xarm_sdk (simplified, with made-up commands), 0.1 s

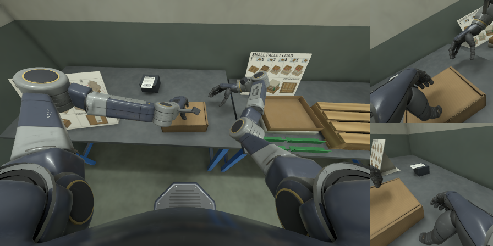R 612 -183 105, -32 51 -80, 82 57 3, 74, tips 15 3 125, 21 92 126, 4 91 126, -13 92 122, -27 93 108. L 492 -4 147, 17 -24 -95, -98 9 -20, 57, tips 15 -11 124, 21 -82 125, 4 -84 125, -12 -86 122, -28 -84 109. Base. Head 0 57. Camera 104 -1 647, 54 0 -84, 0 -100 0
right.set_servo_cartesian([612.4, -183.3, 104.8, 177.5, -36.9, 125.9])
right.set_gripper_position(653)
right.move_thumb(14.9, 3.0, 124.5)
right.move_index(21.2, 92.4, 125.8)
right.move_middle(4.3, 91.1, 125.5)
right.move_ring(-12.6, 91.6, 121.9)
right.move_little(-27.3, 92.7, 107.9)
left.set_servo_cartesian([492.5, -4.3, 147.3, -168.2, -12.7, -97.6])
left.set_gripper_position(504)
left.move_thumb(15.2, -11.2, 124.2)
left.move_index(21.0, -82.2, 125.3)
left.move_middle(4.2, -84.1, 125.3)
left.move_ring(-12.0, -85.6, 121.7)
left.move_little(-27.7, -84.4, 109.3)
base.move(0.0, 0.0, 0.0)
head.move(-0.1, 57.3)

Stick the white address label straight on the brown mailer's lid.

right.set_servo_cartesian([605.1, -184.4, 109.2, 175.8, -33.2, 131.0])
right.set_gripper_position(605)
right.move_thumb(14.8, 6.0, 124.5)
right.move_index(21.2, 89.4, 125.8)
right.move_middle(4.3, 88.1, 125.5)
right.move_ring(-12.6, 88.4, 121.9)
right.move_little(-27.7, 90.4, 108.7)
left.set_servo_cartesian([504.5, 14.8, 152.8, -165.4, -11.3, -97.7])
left.set_gripper_position(443)
left.move_thumb(15.1, -14.9, 124.3)
left.move_index(21.0, -78.2, 125.3)
left.move_middle(4.2, -79.1, 125.3)
left.move_ring(-12.0, -80.6, 121.7)
left.move_little(-27.6, -80.9, 109.3)
base.move(0.1, 0.0, 0.0)
